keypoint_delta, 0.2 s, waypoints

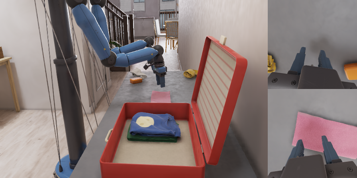R 156 489 1502, 8 100 3, 31 1 -95, 48. L 154 461 1743, 26 97 -3, -96 26 12, 36. Base. Camera 574, -1 32 95, 100 4 0

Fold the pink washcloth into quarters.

R502501501501500500501500500 L502501501500501500501501500 B500500500
